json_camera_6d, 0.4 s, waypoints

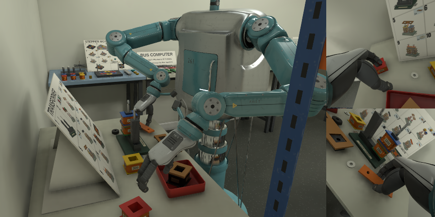R -87 73 1065, -4 95 32, -80 16 -58, 25, tips 15 26 124, 22 66 125, 4 66 126. L -20 172 620, -22 83 51, 68 -24 69, 69, tips 15 -5 125, 21 -89 126, 4 -89 125. Base. Camera 451, 2 -94 -34
{"right": {"position": [-0.087, 0.073, 1.065], "rotation": [0.603, 0.281, -0.747, -0.797, 0.162, -0.583], "gripper": 0.025, "thumb": [0.015, 0.026, 0.124], "index": [0.022, 0.066, 0.125], "middle": [0.004, 0.066, 0.126]}, "left": {"position": [-0.020, 0.172, 0.620], "rotation": [-0.699, -0.503, 0.508, 0.680, -0.244, 0.692], "gripper": 0.069, "thumb": [0.015, -0.005, 0.125], "index": [0.021, -0.089, 0.126], "middle": [0.004, -0.089, 0.125]}, "base": [0.000, 0.000, 0.000]}

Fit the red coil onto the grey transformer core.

{"right": {"position": [-0.087, 0.073, 1.064], "rotation": [0.603, 0.280, -0.747, -0.796, 0.162, -0.583], "gripper": 0.010, "thumb": [0.015, 0.041, 0.120], "index": [0.021, 0.056, 0.123], "middle": [0.004, 0.060, 0.123]}, "left": {"position": [-0.063, 0.205, 0.572], "rotation": [-0.596, -0.536, 0.599, 0.778, -0.201, 0.595], "gripper": 0.070, "thumb": [0.015, -0.004, 0.125], "index": [0.021, -0.088, 0.126], "middle": [0.004, -0.089, 0.125]}, "base": [0.000, 0.000, 0.000]}
